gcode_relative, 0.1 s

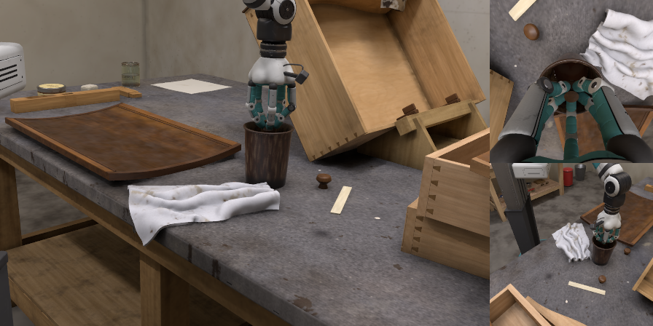R 462 -537 150, -1 0 -100, 25 97 0, 17, tips 0 -17 146, 16 -5 146, 10 14 147, -10 13 147, -16 -5 146. Camera -744 -503 449, 95 1 -32, 3 -100 4

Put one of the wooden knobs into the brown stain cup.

G91 G1 X0.0 Y0.0 Z0.0 A0.0 B0.0 C0.0 S19.3
M100 (index) 1.9 -1.2 0.2
M100 (little) -2.0 -1.3 0.3
